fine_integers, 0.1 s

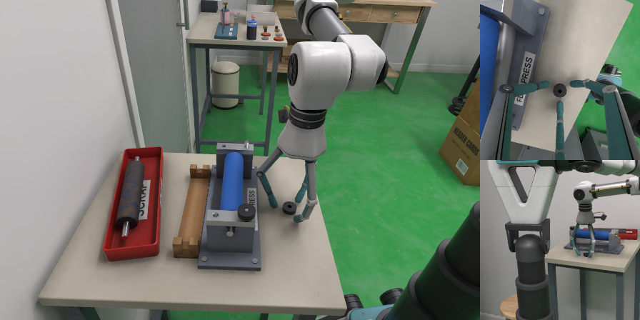R 387 -126 16, 0 0 -100, -94 34 0, 49, tips 0 -31 199, 27 15 200, -27 16 200. Camera 569 295 468, -14 -79 -60, -99 14 3
38715,-12590,1591,18046,-25702,-46,4925,0,-3096,19939,2676,1548,19964,-2694,1575,19980

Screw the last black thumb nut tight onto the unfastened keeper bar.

38730,-12590,1550,18041,-25712,-39,4716,0,-2849,19937,2419,1389,19964,-2435,1416,19980
